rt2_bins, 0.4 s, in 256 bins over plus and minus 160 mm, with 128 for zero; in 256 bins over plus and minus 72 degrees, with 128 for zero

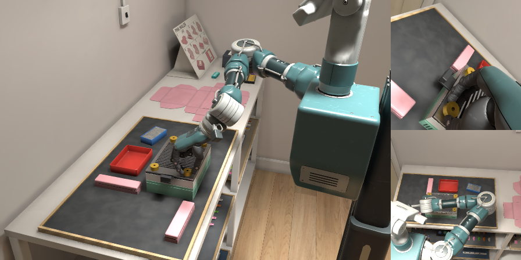R 406 25 113, -1 0 -100, 96 29 -1, 18, tips 15 29 124, 24 62 125, 6 63 125, -10 40 59, -21 40 53. Base. Camera 20 855 743, 35 -81 -48, -91 -41 2

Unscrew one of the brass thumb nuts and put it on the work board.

0 128 129 128 128 129 196 247 128 131 126 128 126 128 128 127 127 128 129 126 128 129 126 128 128 128
